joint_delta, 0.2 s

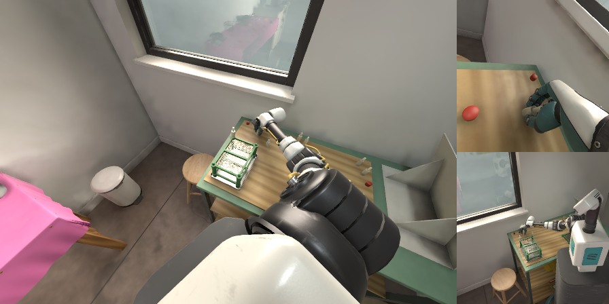R joints 14 47 63 42 -47 6, 452 -633 42, 0 0 -100, 92 -40 0, 14, tips 15 29 125, 24 58 125, 6 58 126, -10 41 66, -21 39 59. Torso joints 409. Base. Head -40 52. Camera 53 -55 705, 47 -40 -79, -64 -77 0

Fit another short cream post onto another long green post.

R500500500500500500486t501515497i499491499m500498499r500500498l500500498
